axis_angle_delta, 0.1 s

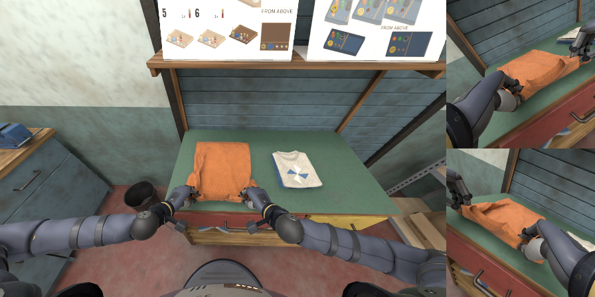R 386 -81 847, 22 36 -90, 94 15 30, 0, tips 13 54 119, 24 57 126, 4 59 127, -12 49 122, -28 52 110. L 390 110 847, 21 -37 -90, -94 19 -29, 0, tips 13 -53 119, 25 -57 126, 3 -59 126, -12 -50 122, -28 -53 109. Base. Head 0 47. Camera 130 0 1433, 68 0 -73, 0 -100 0

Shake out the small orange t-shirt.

right position: -0.1 0.0 -0.1; rotation: -0.69 -0.02 -0.72 0.4; thumb: 0.6 2.1 -1.4; index: -0.5 -2.3 -1.1; middle: 0.1 -1.5 -0.8; little: 0.0 0.1 0.0
left position: -0.1 0.0 -0.1; rotation: 0.89 -0.02 0.45 0.6; thumb: 0.6 -2.2 -1.5; index: -0.6 2.2 -1.1; middle: 0.2 1.2 -0.6; ring: 0.0 -0.1 0.0
base: 0.0 0.0 0.0
